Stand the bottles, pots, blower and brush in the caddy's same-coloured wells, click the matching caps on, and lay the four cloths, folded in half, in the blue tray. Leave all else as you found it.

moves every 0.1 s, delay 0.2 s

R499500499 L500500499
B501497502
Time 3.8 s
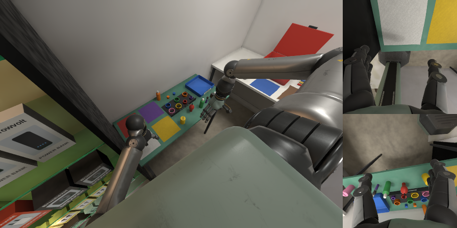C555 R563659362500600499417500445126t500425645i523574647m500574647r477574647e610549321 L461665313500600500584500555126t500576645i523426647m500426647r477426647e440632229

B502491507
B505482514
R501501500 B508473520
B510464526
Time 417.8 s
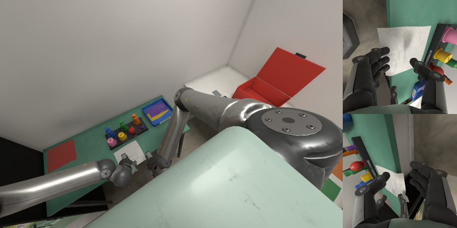C555 R464696302458574553535567434045t500468645i523531647m500531647r477531647e514595335 L435690295479587545452451573046t500532645i523469647m500469647r477469647e381590243

R495504497 L497507485507498502500e512490524
R496503497 L501509491505499501500e505511498
R496502497 L501510493503499501500e497527475
R496502496 L499508494503499502500e498530470
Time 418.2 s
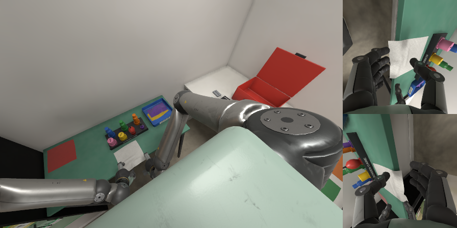C555 R461699301458574553535567434045t500468645i523531647m500531647r477531647e513598332 L432692286475580555452441564046t500532645i523469647m500469647r477469647e383583251

R496502496 L499509495503500502500e504530475
R496503496499499501500 L500513495504500502500e510529481
R496504497 L501514495504499502500e513527487
R495503498 L502512496504499502500e513521491
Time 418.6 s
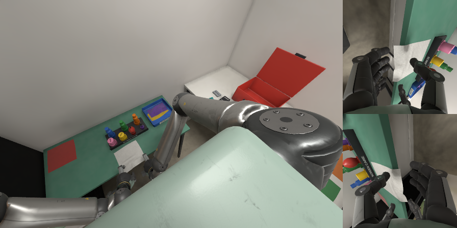C555 R460700300458574553535567434045t500468645i523531647m500531647r477531647e513599331 L433696284473577557452438562046t500532645i523469647m500469647r477469647e383595241

R497502497 L501508497e509514493
R498500498 Le503506496
R500500499
hold
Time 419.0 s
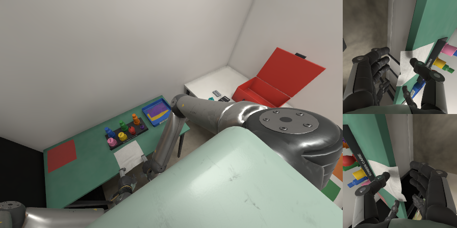C555 R457701299457574552535566434045t500468645i523531647m500531647r477531647e510599330 L432701282470574560453434559046t500532645i523469647m500469647r477469647e388604236

hold
hold
R499498502t500498500i500502500m500502500r500502500 L500499501t500502500i500498500m500499500r500498500
R498497504 L499498503e497501491
R497497505t500496500i500504500m500504500r500504500 L498497505t500504500i500496500m500497500r500496500e495502487
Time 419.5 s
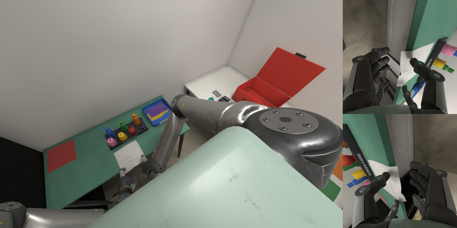C555 R457701299457574552535566434045t500468645i523531647m500531647r477531647e510600330 L432701282470574560453434558046t500532645i523469647m500469647r477469647e388605236

R496498506 L496498506m500497500e495501487
R495498508 L496499508e495501487
R494498509 L496499509e495501487
R495499508 L496499509e496502488
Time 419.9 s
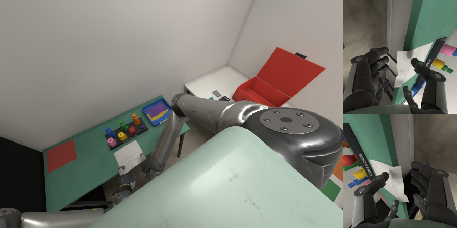C555 R455701301457574552535566434051t500465645i523534647m500534647r477534647e511598331 L431701285470574560453434558051t500535645i523466647m500467647r477466647e386605232

R495499508 L496499508e496501488
R495499508 L496499507e497502489
R496499507 L496499506e498502490
R498499504 L498499505e499503490
